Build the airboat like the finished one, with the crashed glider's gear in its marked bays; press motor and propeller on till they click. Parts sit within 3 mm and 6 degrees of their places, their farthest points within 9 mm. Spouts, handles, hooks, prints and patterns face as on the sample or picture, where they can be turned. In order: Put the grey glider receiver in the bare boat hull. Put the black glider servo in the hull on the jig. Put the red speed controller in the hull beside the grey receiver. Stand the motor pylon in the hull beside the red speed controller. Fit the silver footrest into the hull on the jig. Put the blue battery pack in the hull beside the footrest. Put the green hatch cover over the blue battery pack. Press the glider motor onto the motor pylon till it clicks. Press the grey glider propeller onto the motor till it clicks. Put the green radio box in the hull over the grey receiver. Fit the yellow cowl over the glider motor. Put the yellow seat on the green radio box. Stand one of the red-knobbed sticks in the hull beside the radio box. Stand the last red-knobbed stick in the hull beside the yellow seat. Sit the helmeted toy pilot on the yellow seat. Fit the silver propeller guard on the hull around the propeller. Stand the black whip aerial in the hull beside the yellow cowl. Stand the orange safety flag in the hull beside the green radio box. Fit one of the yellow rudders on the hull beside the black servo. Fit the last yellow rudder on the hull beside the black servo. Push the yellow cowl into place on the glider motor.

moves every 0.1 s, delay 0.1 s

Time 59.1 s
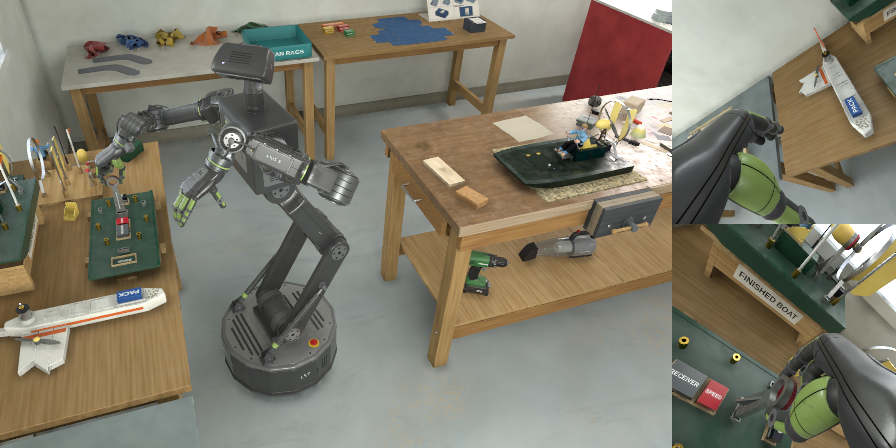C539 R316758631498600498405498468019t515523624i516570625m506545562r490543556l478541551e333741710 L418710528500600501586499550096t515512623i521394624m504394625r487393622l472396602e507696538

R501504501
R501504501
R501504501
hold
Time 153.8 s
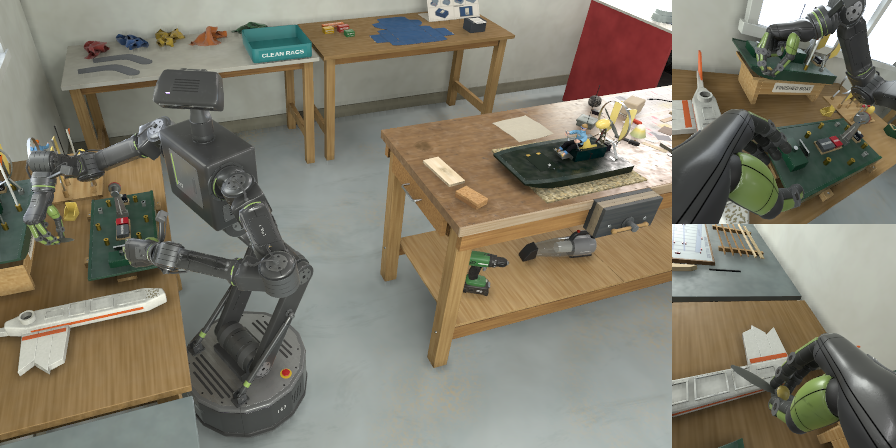C539 R306748548535592483462498408007t515534624i523555625m505558625r490543556l478541551e294748639 L368751546488547587599500514038t515479624i521427625m504427625r488426622l472424609e472724484

R497485564491514481500 L473522548525490505500
R497489552492511485500 L479517539519492505500
R499493539494508489500e521480559 L485512528513494504500
R500495530495507491500e522482549 L487510522510496503500
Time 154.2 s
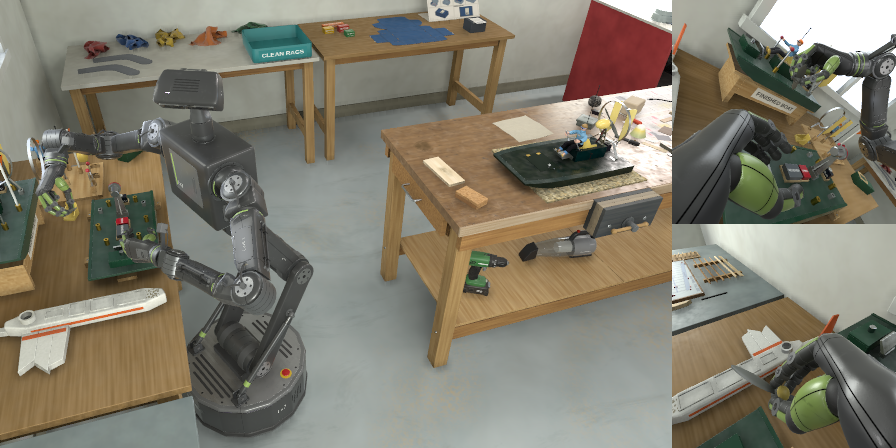C539 R305742572551579465445498416007t515534624i523555625m505558625r490543556l478541551e301747671 L357757565475516596597499525038t515479624i521427625m504427625r488426622l472424609e455739482

R500495528495506492500t500517494i498491497m501490495e524498535 L488509521509496503500
R500496529494506492500t500515495i499493497e528520523 L487509523508496502500
R500498533493507492500m500491496e533535516 L486509525506497502500
R499500536493508491500t500517494i498492497m499489495 L484508527505498502500
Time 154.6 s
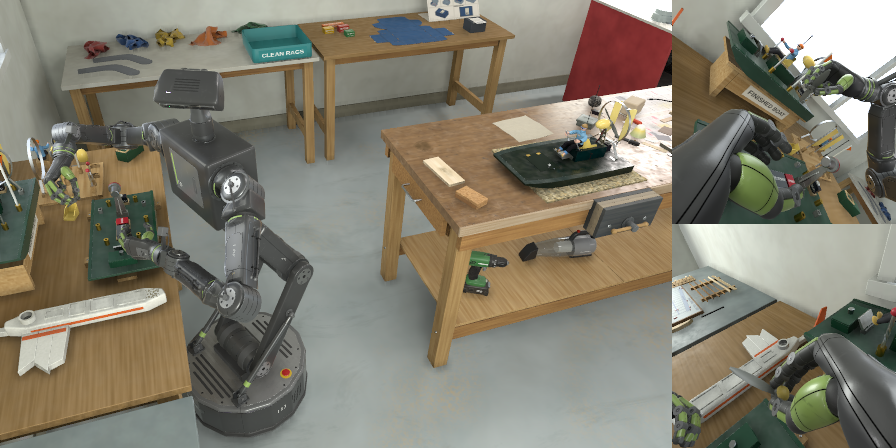C539 R304740584556569453436499423008t515533624i524555625m507558625r490543556l478541551e311746687 L351761574469502595595499531038t515479624i521427625m504427625r488426622l472424609e445750485

R499501538493509491500t501521492i498491496m499488494 L484508528505498502500
R499503547490511489500 L479507535504498501500
R501507559487513487500 L472508543
R502513565484514486500i498492497 L466506549
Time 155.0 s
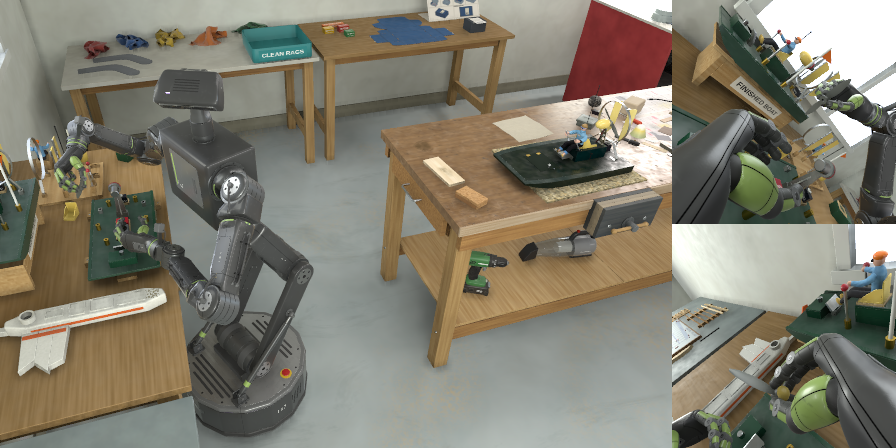C539 R303741602556553436425499434007t514534624i524554625m506558625r490543556l478541551e330764690 L341764588467495594594499533038t515479624i521427625m504427625r488426622l472424609e429760491

R503518566483514487500 L465504549
R506525563483514488500 L466501545
R509530558484513490500 L468498541
R513534550484512491500 L475496532
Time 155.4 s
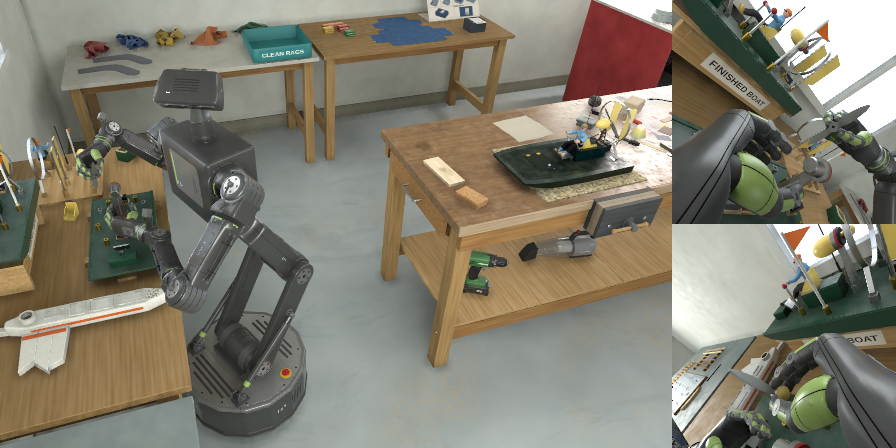C539 R304749629546525415412500452007t514534624i524554625m506559625r490543556l478541551e361780686 L326766609467495594594499533038t515479624i521427625m504427625r488426622l472424609e404765505

R515537542485511493500 L483496523
R515533525487509495500 L492498511
R514525507490507496500 L498499503
R509514498495504498500
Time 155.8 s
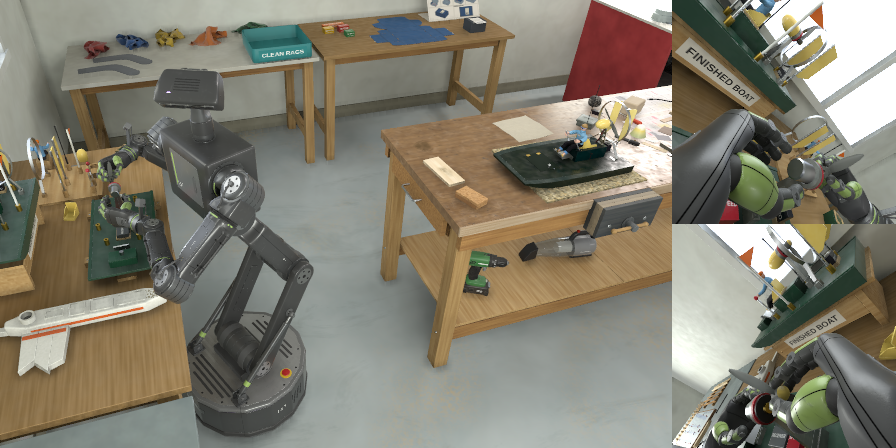C539 R310763644532501405405500468007t514534624i524554625m506559625r490543556l478541551e385786673 L320765618467496594594498533038t515479624i521427625m504427625r488426622l472424609e394765515

R504505497498501499500
L500499499
hold
Rt503520492m499487493
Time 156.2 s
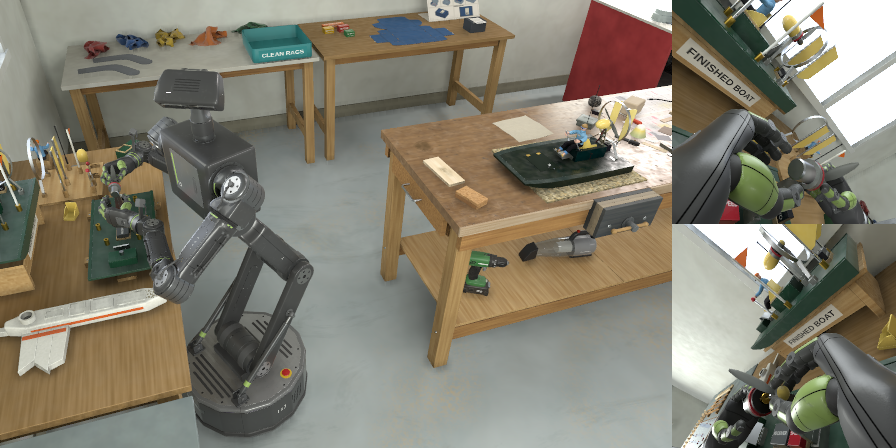C539 R310764643531499405405500469007t514534624i524554625m506559625r490543556l478541551e386786671 L320765617467496594594498533038t515479624i521427625m504427625r488426622l472424609e393765515

hold
R501498498
R501499497 L502499497
R501499497 L501499496
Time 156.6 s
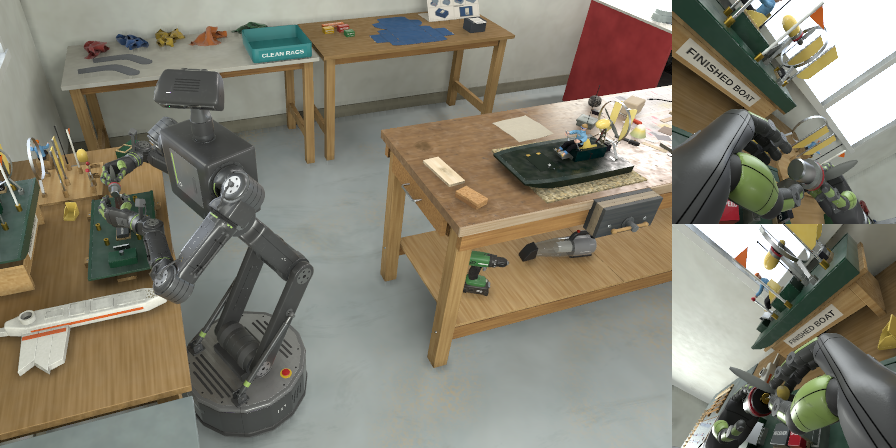C539 R310764643531499405405500469007t515534623i524554625m505558625r490543556l478541551e386786671 L320765617467496594594498533038t515479624i521427625m504427625r488426622l472424609e393765515

hold
hold
hold
L499499504
L498498508
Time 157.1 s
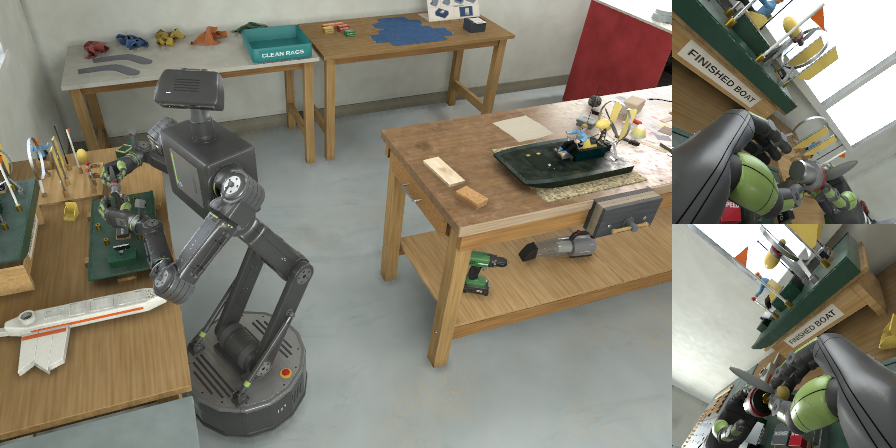C539 R310764643531499405405500469007t515534623i524554625m505558625r490543556l478541551e386787671 L320765617467496594594498533038t515479624i521427625m504427625r488426622l472424609e394765514

L497498510501501499500
L496498509t500495500i500505500m500505500r500505500l500505500
L496498509
L497498509r500505500l501505500
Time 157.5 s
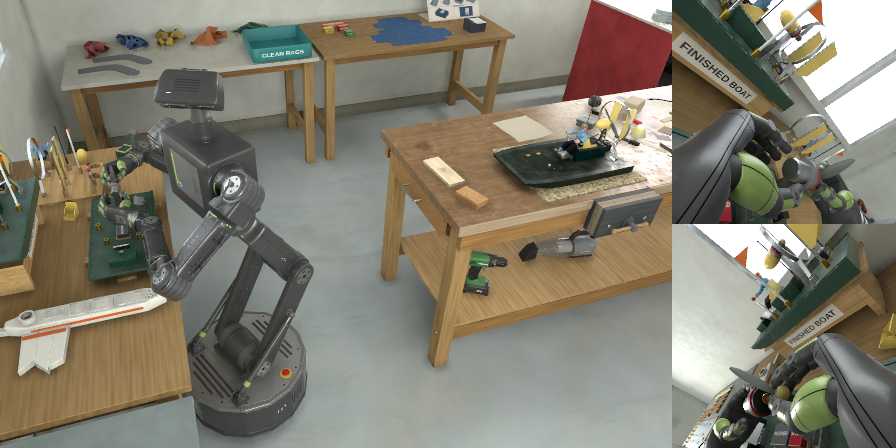C539 R310764643531499405405500469007t515534623i524554625m505558625r490543556l478541551e386787671 L318765621468495595595497532036t515479624i521428625m504428625r488427622l472425609e391765517

L497498509t501492498i500504499m500502499r500502500
L498499507t500499500i500501500m500501500l500501500
Lt501492498i500505499m500503499r500503500l500502500
Lt501486496i499509498m500504499r500505500l500505500
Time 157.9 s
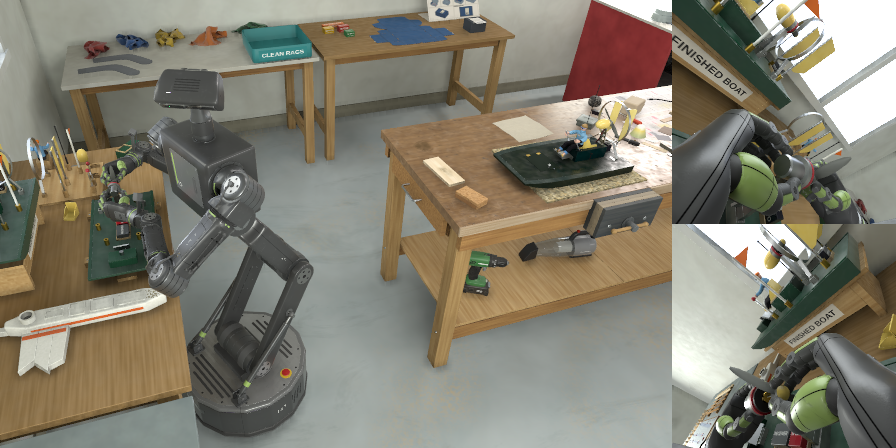C539 R310764643531499405405500469007t515534623i524554625m505558625r490543556l478541551e386787671 L317764625468495595595497532025t516472623i521433625m504432625r488432622l473430609e389765521

L500499499t500492498i499505499m500502499
Lt500495499m500501500r500504500l500504500
Lt500496499
Rt501520493 Lt500497499i500504499
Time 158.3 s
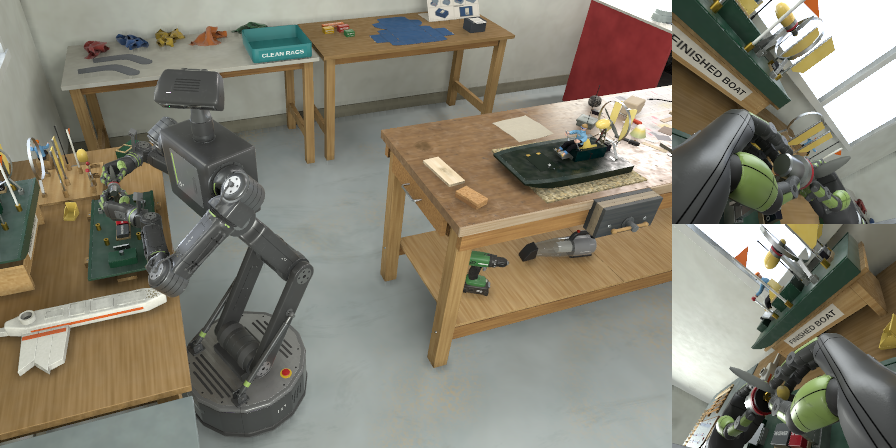C539 R311764643531499405405500469007t515534623i524554625m505558625r490543556l478541551e386787671 L317764625468495594595497532022t515470623i521433625m504434624r488438622l472435609e388765521

Lt500499500i500503499
Lt500500501i500502500m500499501
R501499499500501499500
R501499499500502498500 Lt500498500m501500500r500501500l500501500
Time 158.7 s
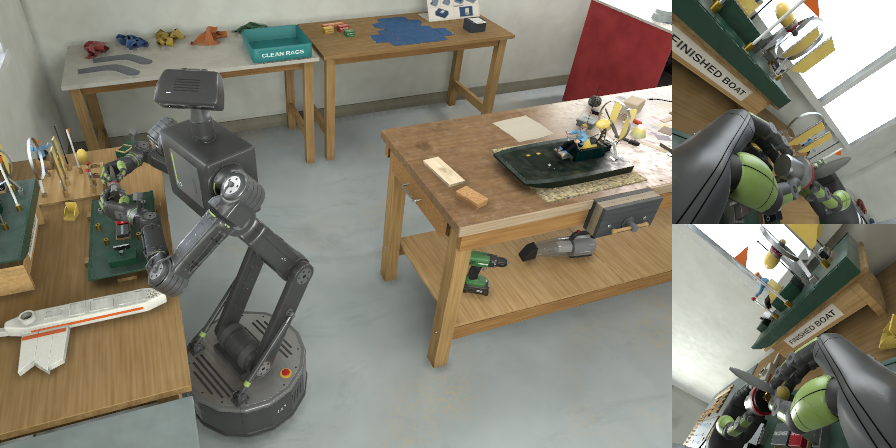C539 R310764643531499405405501469007t515534624i524554625m505558625r490543556l478541551e386787671 L316764625468495594595497532024t515472624i521433625m504434625r488438622l472436609e388765521

R501499500499503497500 Li500503500m500502500r500502500l500502500
R501499500499504496500 Ll500502500
R502499499499504496500
R502499498499503497500 Lt500498500
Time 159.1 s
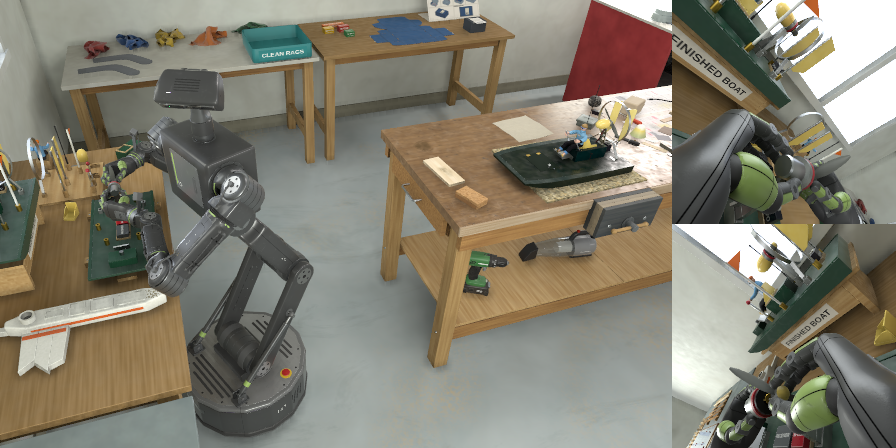C539 R310764643526497404404505474007t515534624i524554625m505558625r490543556l478541551e388786670 L316764625468495594595497532023t515473624i521434626m504435625r488440622l472438609e388765521

R501499499499502498500 Lt500499500i500501500
hold
hold
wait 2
R501499498499499500500
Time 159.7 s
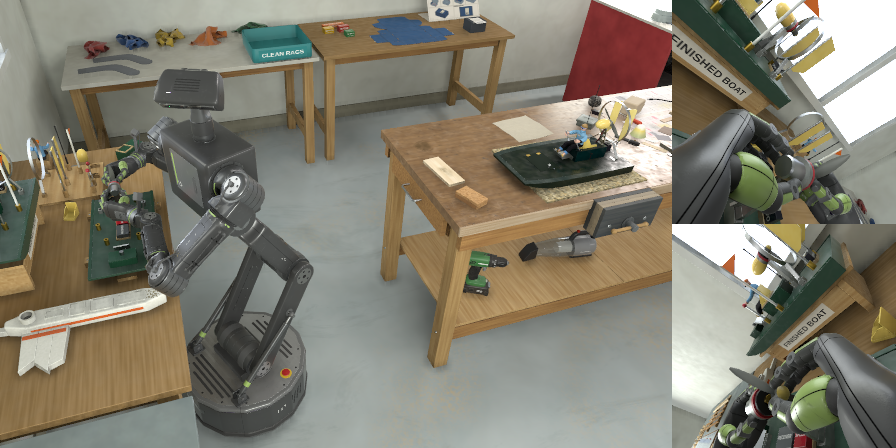C539 R311764643524495403403507476007t515534624i524554625m505558625r490543556l478541551e390786669 L316764625468495594595497532023t515473625i521434626m504436625r488440622l472438609e388765521

R501500497
R502499495
R502499494
R503499493
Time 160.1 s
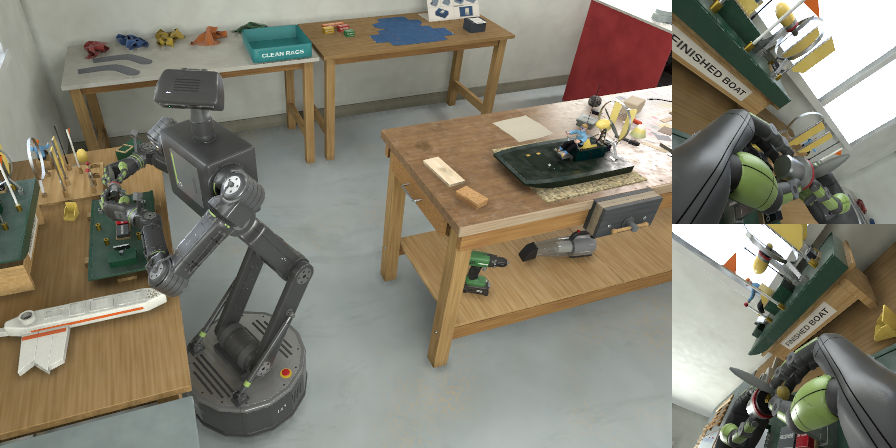C539 R311764642524494403403507475007t515534624i524554625m505558625r490543556l478541551e390786669 L316764625468495594595497532023t515473625i521434626m504436625r488440622l472438609e388765521

R503499493
R500499500 Li500501499
hold
hold
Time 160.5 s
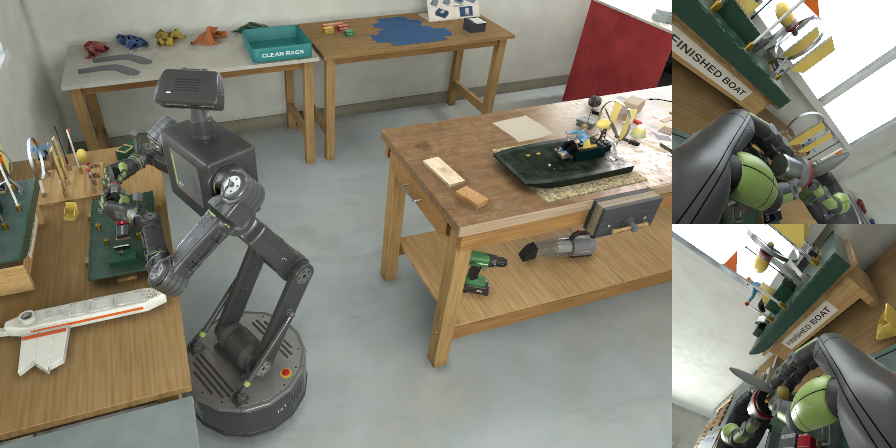C539 R311764641524494403403507475007t515534624i524554625m505558625r490543556l478541551e391786668 L317764625468495595595497532023t515473625i521434626m504436625r488440622l472438609e389765521

hold
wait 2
R500500502
R499500503
R500499502
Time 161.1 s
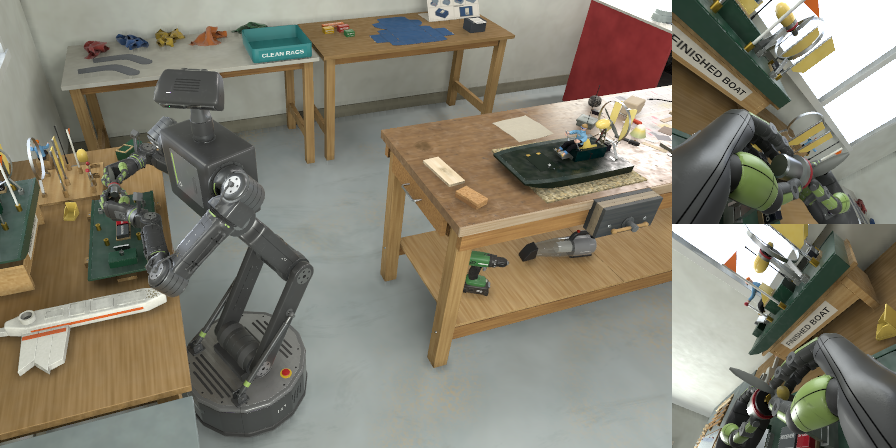C539 R311764642524494403403507475007t515534624i524554625m505558625r490543556l478541551e390786669 L317764625468495594595497532023t515473625i521434625m504436625r488440622l472438609e388765521

hold
hold
hold
hold
R501498498502500500500
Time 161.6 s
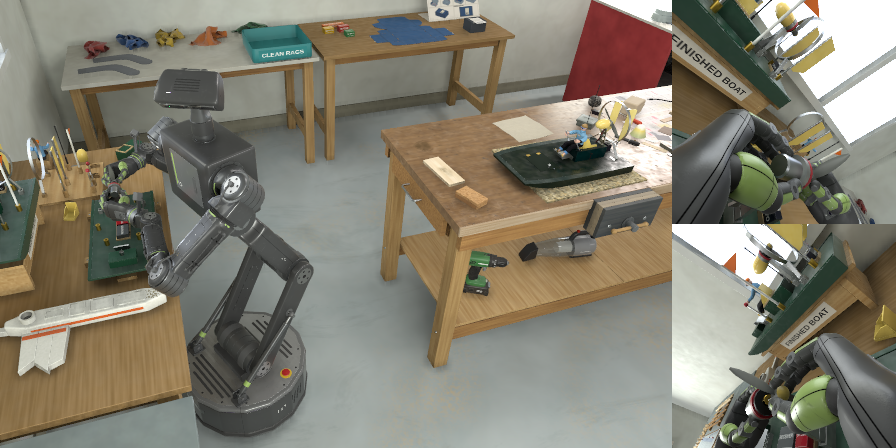C539 R311764642524494403403507475007t515534624i524554625m505558625r490543556l478541551e390786669 L316764625468495595595497532023t515473625i521434625m504436625r488440622l472438609e388765521

R501498497503500501500
R501497496503500501500
R502498496
R502499495
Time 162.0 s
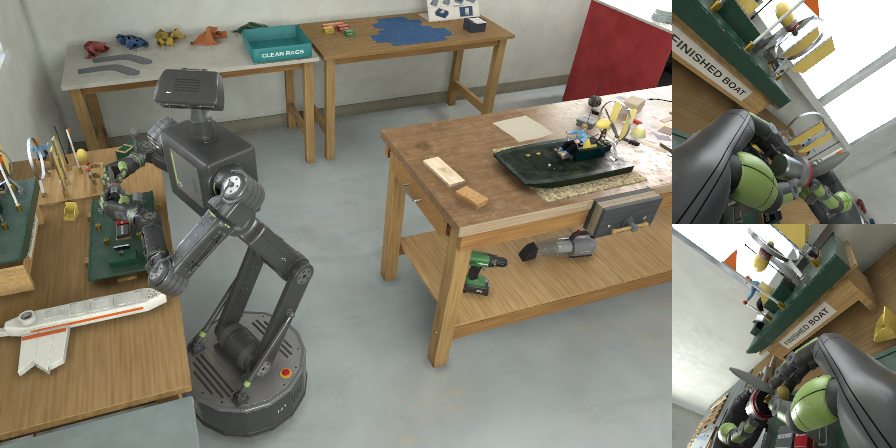C539 R311763641525497403403507475007t515534624i524554625m505558625r490543556l478541551e390786669 L316764625468495594595497532023t515473625i521434625m504436625r488440622l472438609e388765521

R503499494t500521492i497491497
R501499499
hold
hold
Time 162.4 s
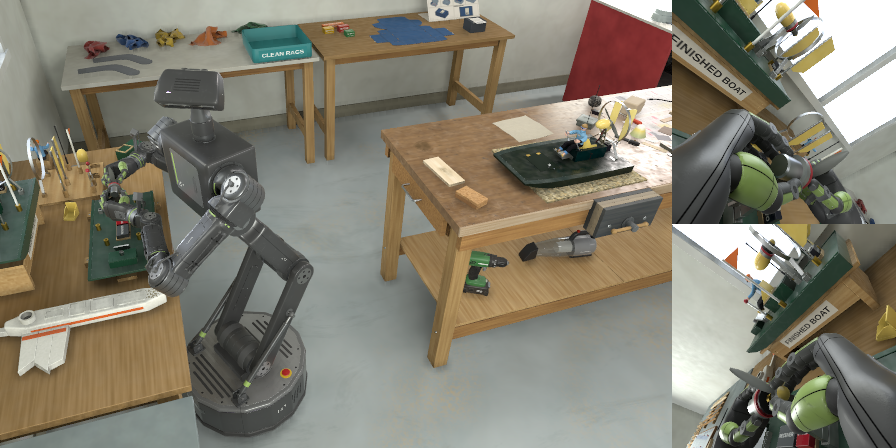C539 R312763640525497403403507475007t514534624i523554625m505558625r490543556l478541551e391786669 L317764625468495595595497532023t515473625i521434625m504436625r488440622l472438609e388765521

hold
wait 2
R500499500t501520493i499492497
R499499502t500514496i499495498m501490496l500501499
R498499505
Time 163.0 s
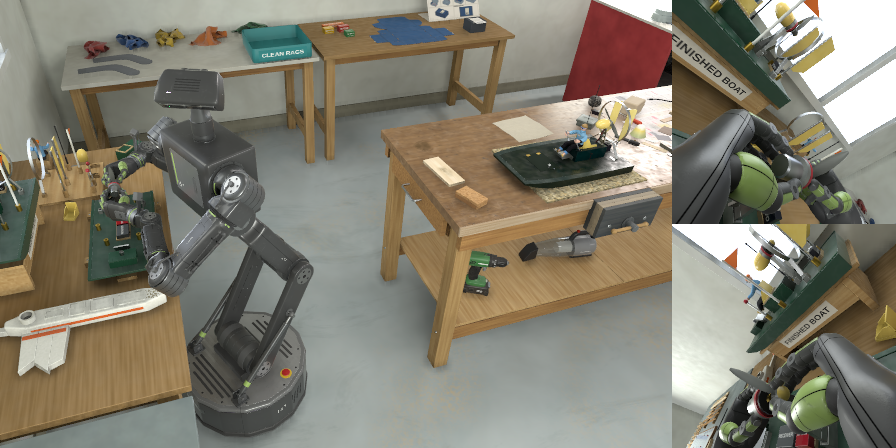C539 R311763640525497403403507475007t514534624i523554625m505558625r490543556l478541551e391786669 L316764625468495594595497532023t515473625i521434625m504436625r488440622l472438609e388765521

R499499504t500515495m500491496
hold
R501499499
hold
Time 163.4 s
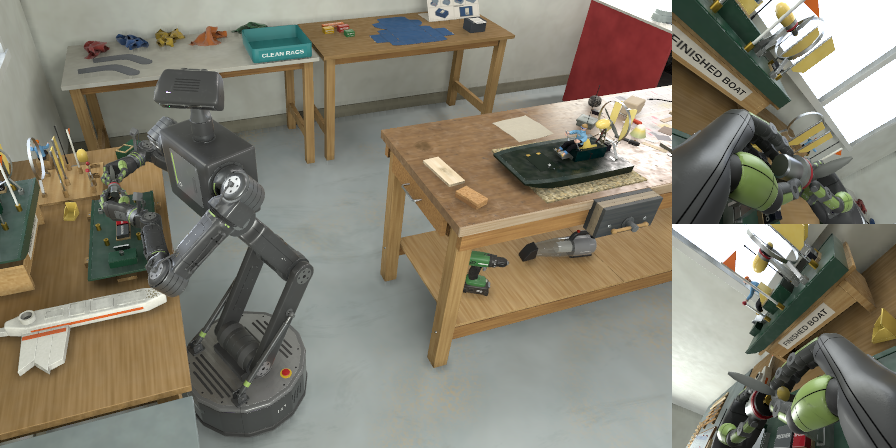C539 R311763642524497403403507475008t513533624i523554625m506559625r490543556l478542550e390786670 L316764625468495594595497532023t515473625i521434625m504436625r488440622l472438609e388765521

hold
R500499499502499498500t502515495
R500499499503499496500
R501498498503499496500
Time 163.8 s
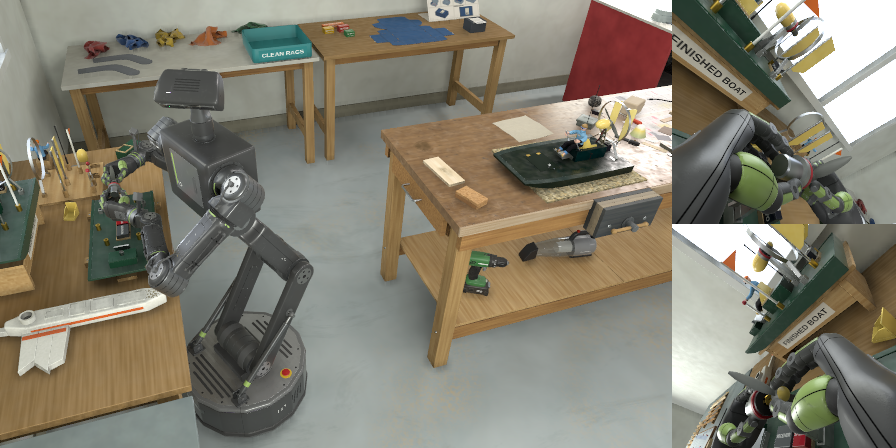C539 R311764642525498403404508475008t513533624i523554625m506559625r490543556l478542550e390785671 L317764625468495594595497532023t515473625i521434625m504436625r488440622l472438609e388765521

R501498497503499496500
hold
hold
hold
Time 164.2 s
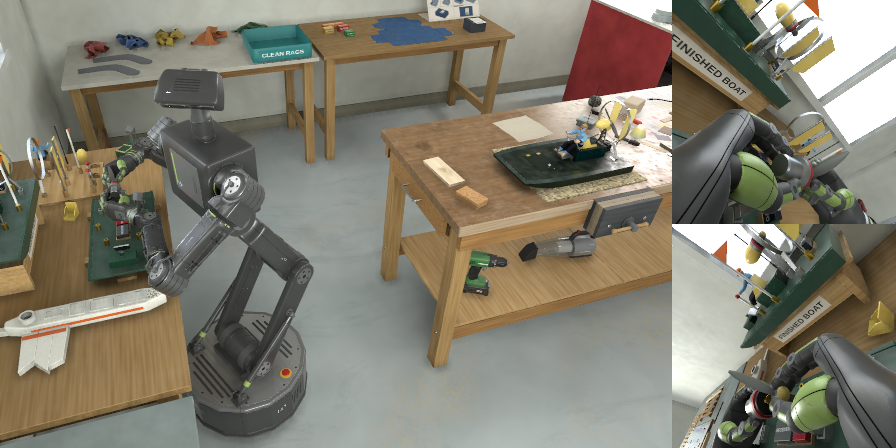C539 R311763641526500404405515474008t513533624i523554625m506559625r490543556l478542550e390784674 L317764625468495594595497532023t515473625i521434625m504436625r488440622l472438609e388765521

hold
R501499499500500501500
R502500498t503515495m499490495
R503499496500500501500
R503499494
R502499493
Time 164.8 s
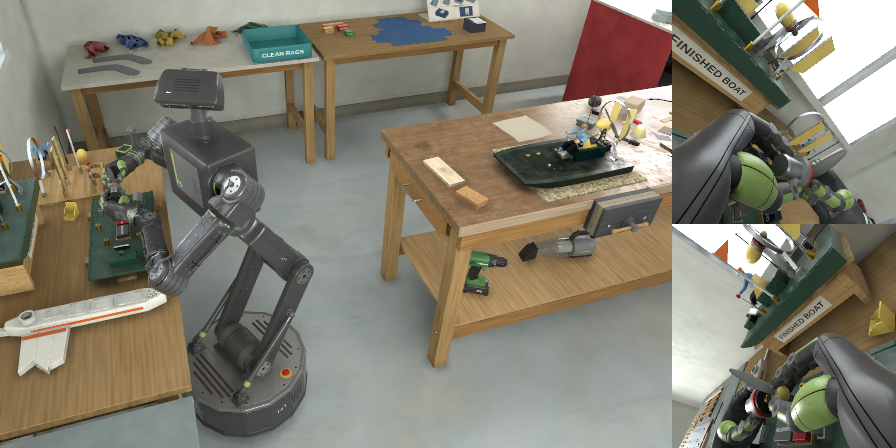C539 R311763641526501403404514474008t515533624i523555625m506558625r490543556l478542550e391784673 L316764625468495594595497532023t515473625i521434625m504436625r488440622l472438609e388765521

R501499499t501516495m500490495
Rt501517494i499493497m500489495
hold
hold
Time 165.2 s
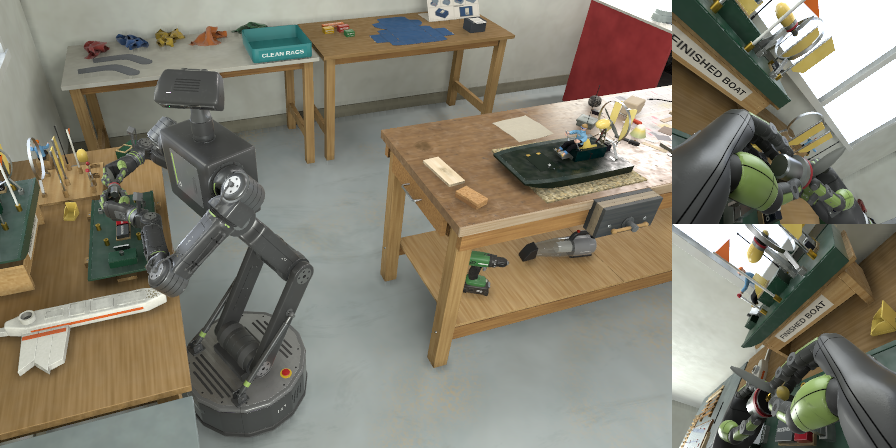C539 R311763640526501403404513474008t515533624i523555625m506558625r490543556l478542550e391784673 L317764625468495595595497532023t515473625i521434625m504436625r488440622l472438609e388765521

hold
hold
R499499502t501515495i498494498m500490495
R499499504
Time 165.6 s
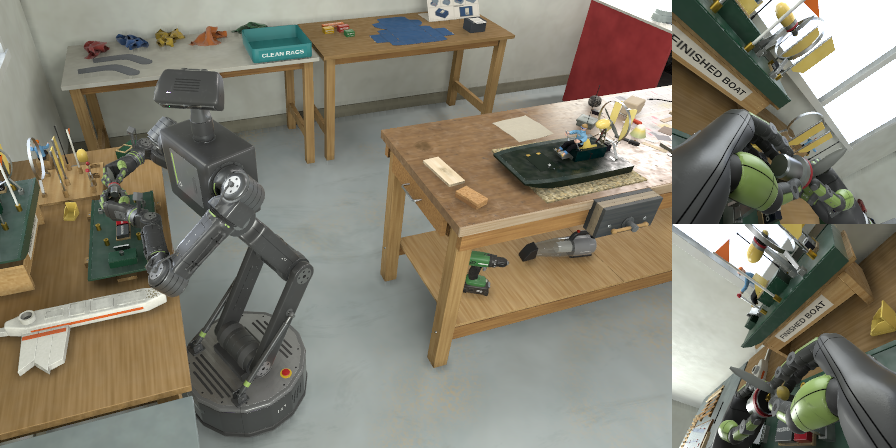C539 R311763640526501404404513474008t515534624i524555625m506558625r490543556l478542550e391784673 L317764625468495594595497532023t515473625i521434625m504436625r488440622l472438609e388765521

R499499503
hold
hold
R501499499
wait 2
R501500499499500502500
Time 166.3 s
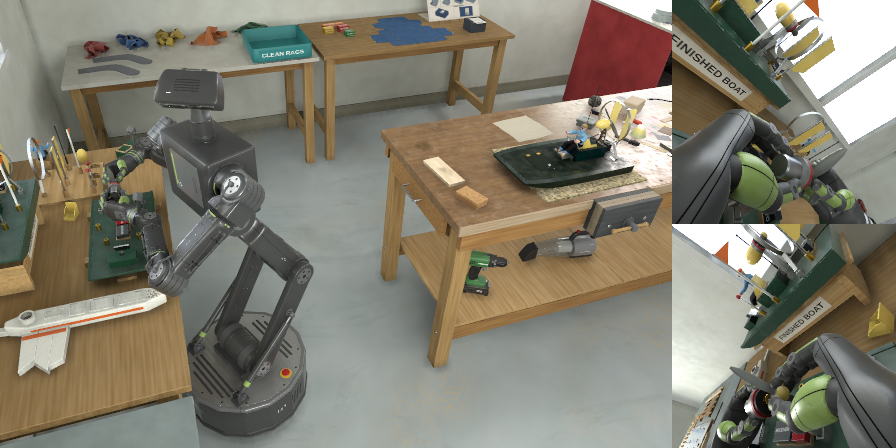C539 R311763642526501404404513474008t515533624i523555625m506558625r490543556l478542550e390784673 L317764625468495594595497532023t515473625i521434625m504436625r488440622l472438609e388765521

R501500499497501503500
R501500499496501504500
R501500499496501504500
R501499498497501504500
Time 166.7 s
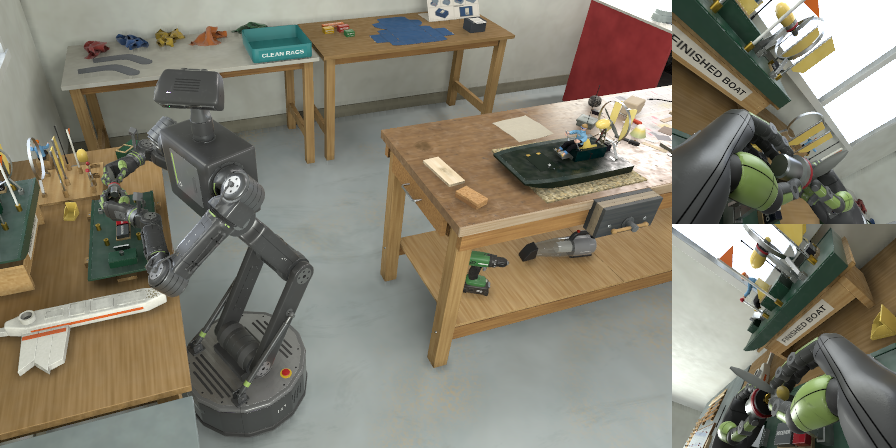C539 R311764642525498403404509475008t515533624i523555625m506558625r490543556l478542550e390785671 L316764625468495594595497532023t515473625i521434625m504436625r488440622l472438609e388765521

R501499498498500503500t500515495i499495498
hold
hold
hold
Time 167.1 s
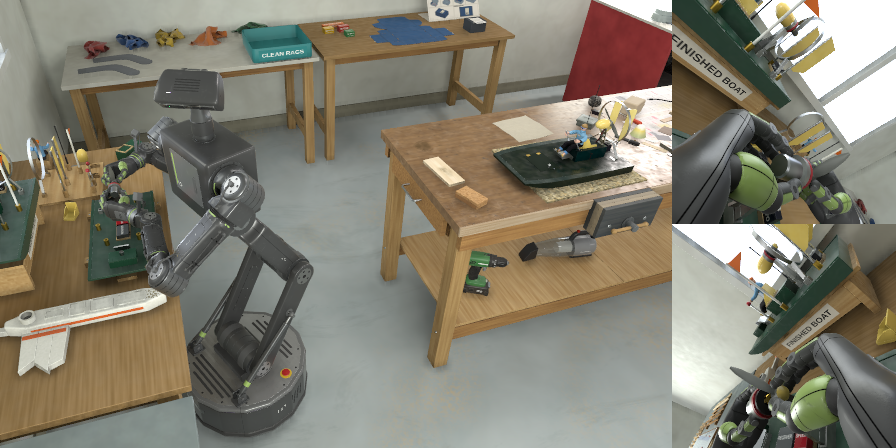C539 R311764641525496403403504475008t515534624i523555625m506558625r490543556l478542550e390786669 L316764625468495594595497532023t515473625i521434625m504436625r488440622l472438609e388765521

R501499499
R501499498
R502499496
R502499494
R502499493
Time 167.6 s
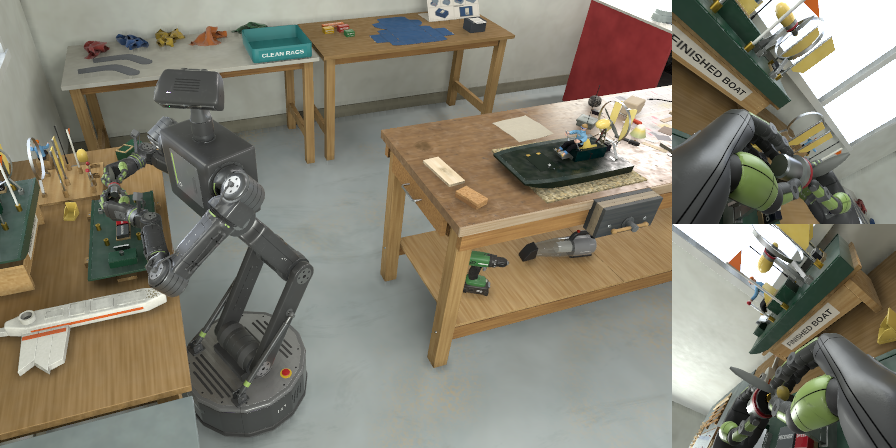C539 R311764641525496403403504475008t515534624i523555625m506558625r490543556l478542550e391786669 L316764625468495594595497532023t515473625i521434625m504436625r488440622l472438609e388765521

R501499499t500516494i499494498
Rt500517494m499489495 Lm500499500
R500499500
hold
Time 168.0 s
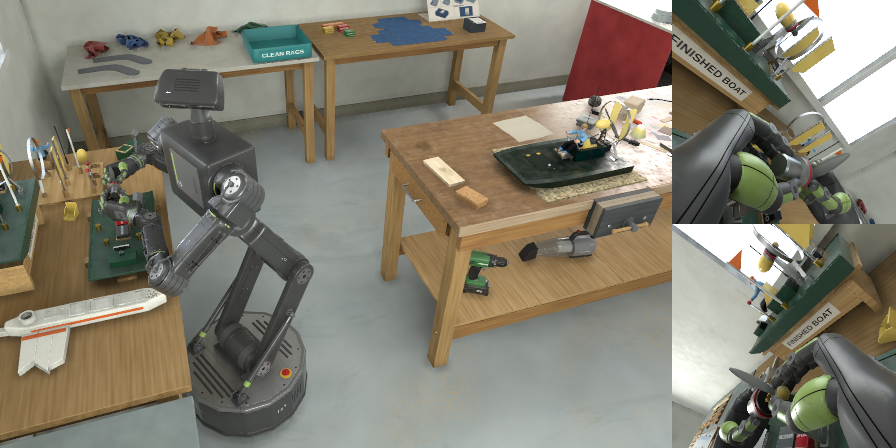C539 R312764640525496403403504475008t515534624i524555625m506558625r490543556l478542550e391786668 L317764625468495594595497532024t515473625i521434625m504435625r488440622l472438609e388765521

hold
hold
R500499501t500515495i499495498m500490495 Lm500501500
R499499502
R500499502
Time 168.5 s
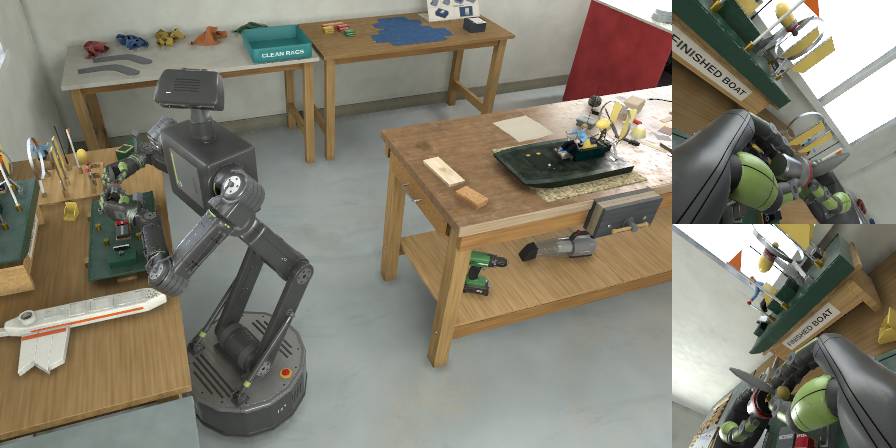C539 R311764641525496403403504475008t514534624i524555625m506559625r490543556l478542550e391786669 L317764625468495594595497532024t515473625i521434625m504435625r488440622l472438609e388765521

hold
hold
hold
hold
R501499498501500499500
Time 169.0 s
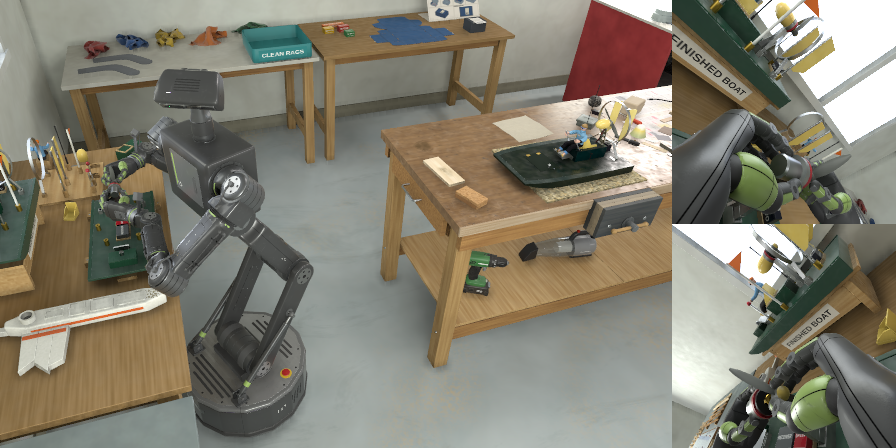C539 R311764641525496403403504475008t514534624i524555625m506559625r490543556l478542550e390786669 L317764625468495594595497532024t515473625i521434625m504435625r488440622l472438609e388765521

R501499498502500498500
R501498498502501497500
R501498497
R502499495
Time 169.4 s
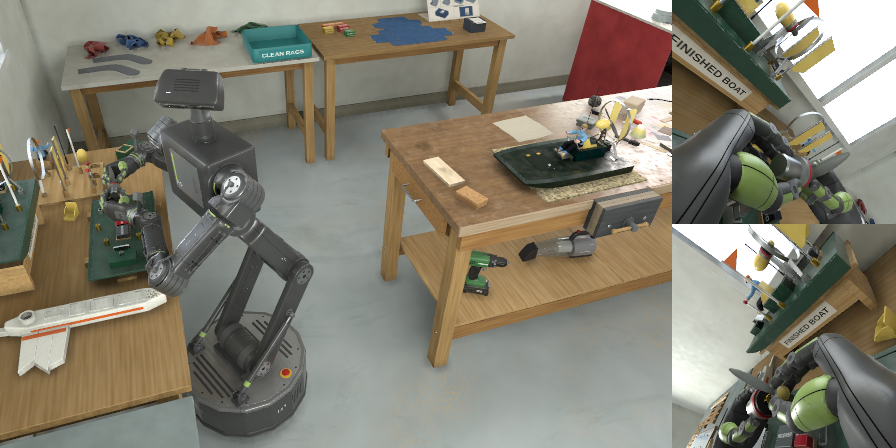C539 R311763641524497403403508476008t514534624i524555625m506559625r490543556l478542550e391786670 L316764625468495594595497532024t515473625i521434625m504435625r488440622l472438609e388765521

R502499494
R502499493
R502499493
R503499493
